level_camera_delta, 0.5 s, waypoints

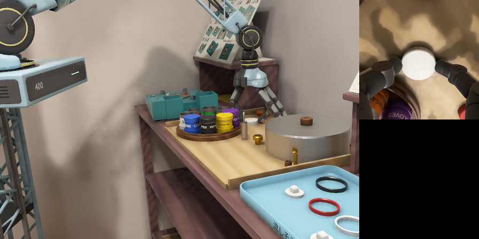R 227 369 1338, 0 100 0, 87 0 -50, 47, tips 0 -37 175, 30 111 168, 0 33 177, -30 113 166. Camera 402, -2 26 97, 100 7 0

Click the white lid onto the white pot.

R489442497500481500485t500511498i500489506m500485496r500488507
